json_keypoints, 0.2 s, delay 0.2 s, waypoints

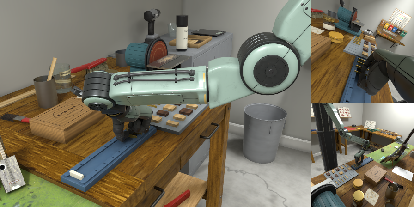R 644 76 22, 21 -12 -97, -10 -99 10, 0, tips 22 45 129, 25 67 132, 8 55 75, -13 52 67. Base. Camera 151 649 463, 52 -75 -41, -83 -56 -2
{"arm": {"points": [618.6, 90.5, 138.7, 645.3, 85.7, 21.4, 643.3, 65.9, 23.4], "thumb": [22.1, 45.0, 128.6], "index": [24.5, 67.0, 131.5], "middle": [8.2, 54.5, 75.1], "ring": [-13.4, 51.9, 67.3]}, "base": [0.0, 0.0, 0.000]}

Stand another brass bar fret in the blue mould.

{"arm": {"points": [624.3, 74.0, 157.6, 651.2, 70.5, 40.1, 648.8, 47.8, 42.5], "thumb": [22.1, 41.0, 128.6], "index": [24.0, 72.1, 131.6], "middle": [8.2, 53.4, 86.1], "ring": [-13.3, 48.7, 77.7]}, "base": [0.4, 0.0, 0.001]}
